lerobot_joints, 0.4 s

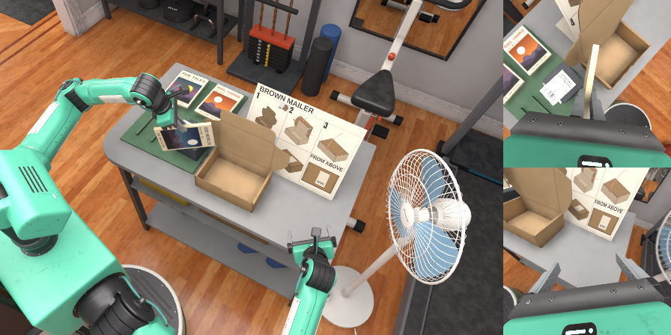R joints 22 68 -8 108 -89 57 -37, 617 -406 154, 66 51 -55, 72 -64 26, 110. L joints 82 36 -55 113 -102 101 28, 574 120 240, 37 -22 -90, -65 -75 -8, 10. Torso joints 517. Base. Camera 107 -532 1192, 45 33 -83, 68 -73 7
{"right_j1.pos": 22.4, "right_j2.pos": 68.2, "right_j3.pos": -7.9, "right_j4.pos": 108.4, "right_j5.pos": -88.8, "right_j6.pos": 56.5, "right_j7.pos": -37.1, "right_grip.pos": 100, "left_j1.pos": 81.7, "left_j2.pos": 36.1, "left_j3.pos": -54.8, "left_j4.pos": 113.4, "left_j5.pos": -102.4, "left_j6.pos": 101.2, "left_j7.pos": 28.3, "left_grip.pos": 10, "t1.pos": 517.4, "forward.pos": 0.0, "left.pos": 0.0, "turn_left.pos": 0.0}

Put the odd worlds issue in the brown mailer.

{"right_j1.pos": 22.3, "right_j2.pos": 68.2, "right_j3.pos": -7.8, "right_j4.pos": 108.5, "right_j5.pos": -88.8, "right_j6.pos": 56.4, "right_j7.pos": -37.0, "right_grip.pos": 100, "left_j1.pos": 84.5, "left_j2.pos": 24.2, "left_j3.pos": -60.4, "left_j4.pos": 102.1, "left_j5.pos": -106.2, "left_j6.pos": 97.7, "left_j7.pos": 12.9, "left_grip.pos": 0, "t1.pos": 517.4, "forward.pos": 0.0, "left.pos": 0.0, "turn_left.pos": 0.0}
